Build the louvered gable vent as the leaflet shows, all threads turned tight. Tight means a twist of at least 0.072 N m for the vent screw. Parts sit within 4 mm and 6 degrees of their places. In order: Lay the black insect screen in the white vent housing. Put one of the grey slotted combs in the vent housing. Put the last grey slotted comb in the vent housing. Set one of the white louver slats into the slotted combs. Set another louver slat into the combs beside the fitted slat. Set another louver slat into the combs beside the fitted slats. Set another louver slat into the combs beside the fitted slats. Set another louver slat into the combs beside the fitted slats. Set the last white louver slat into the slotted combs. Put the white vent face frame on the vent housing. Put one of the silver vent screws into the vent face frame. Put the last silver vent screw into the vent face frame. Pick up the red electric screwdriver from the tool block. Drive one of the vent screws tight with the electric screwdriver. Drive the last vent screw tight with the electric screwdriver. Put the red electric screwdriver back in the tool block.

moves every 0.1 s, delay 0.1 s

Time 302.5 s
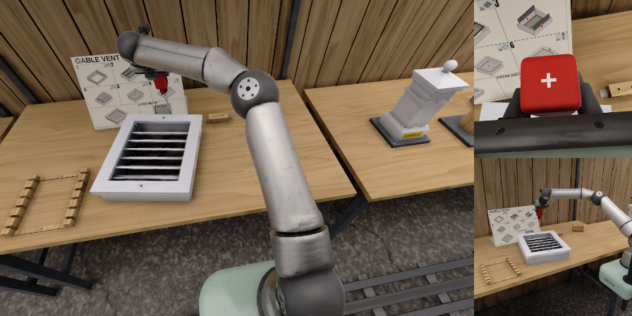C552 R435607434496571570600499507042e513567342

R558502515500506500500
R559502516500506500500
R558502515500506500500
R558502515500506500500
R558502515500506500500
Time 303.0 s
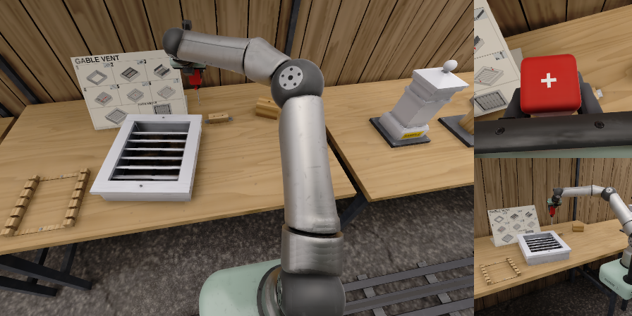C552 R466609442503571571600500496042e532561341

R558502515500506500500e529499498
R557502515500507500500e528502498
R558502515500507500500
R558502516500506499500
R558502516500506499500
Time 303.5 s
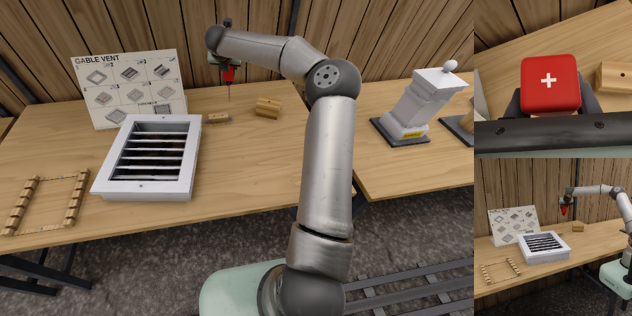C552 R498610451512571570599500483042e548561340

R558503515500506500500
R557502514500506500500
R551501513501505500500
R543502511501505500500
R534506508500504500500
